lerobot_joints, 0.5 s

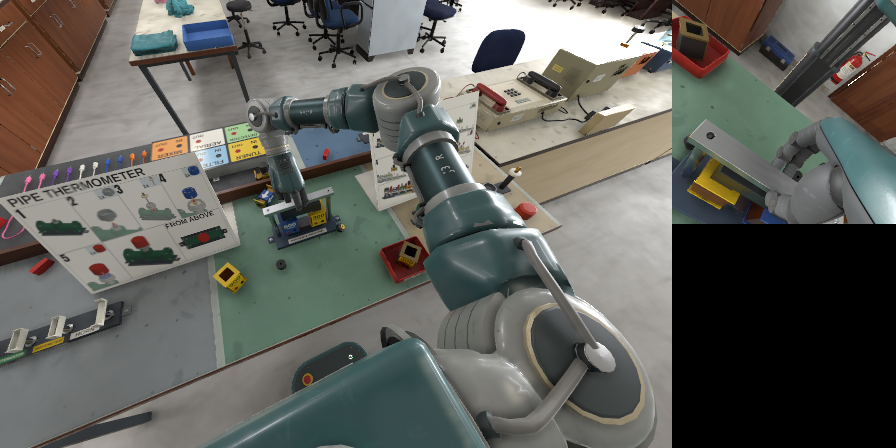R joints 91 22 -110 66 -55 100 43, 523 -97 161, 0 0 -100, -100 4 0, 19, tips 15 30 125, 24 63 125, 6 63 126, -10 40 58, -20 38 54. Torso joints 799. Base. Head -24 57. Camera 119 -31 656, 49 -22 -84, -41 -91 0
{"j1.pos": 91.4, "j2.pos": 21.7, "j3.pos": -110.2, "j4.pos": 65.6, "j5.pos": -55.4, "j6.pos": 100.0, "j7.pos": 42.9, "grip.pos": 20, "thumb_x.pos": 15.5, "thumb_y.pos": 29.7, "thumb_z.pos": 124.6, "index_x.pos": 24.1, "index_y.pos": 63.5, "index_z.pos": 125.1, "middle_x.pos": 6.5, "middle_y.pos": 63.4, "middle_z.pos": 125.7, "ring_x.pos": -9.6, "ring_y.pos": 40.4, "ring_z.pos": 58.1, "little_x.pos": -20.2, "little_y.pos": 38.1, "little_z.pos": 53.7, "t1.pos": 798.7, "forward.pos": 0.0, "left.pos": 0.0, "turn_left.pos": 0.0, "pan.pos": -24.1, "tilt.pos": 57.3}

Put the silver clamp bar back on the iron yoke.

{"j1.pos": 90.0, "j2.pos": 21.1, "j3.pos": -110.6, "j4.pos": 64.4, "j5.pos": -56.1, "j6.pos": 99.1, "j7.pos": 42.0, "grip.pos": 4, "thumb_x.pos": 17.2, "thumb_y.pos": 49.5, "thumb_z.pos": 118.6, "index_x.pos": 22.8, "index_y.pos": 54.8, "index_z.pos": 122.4, "middle_x.pos": 6.0, "middle_y.pos": 54.9, "middle_z.pos": 122.4, "ring_x.pos": -10.0, "ring_y.pos": 41.0, "ring_z.pos": 58.1, "little_x.pos": -19.4, "little_y.pos": 38.0, "little_z.pos": 53.9, "t1.pos": 798.5, "forward.pos": 0.1, "left.pos": 0.1, "turn_left.pos": 0.0, "pan.pos": -24.0, "tilt.pos": 57.3}
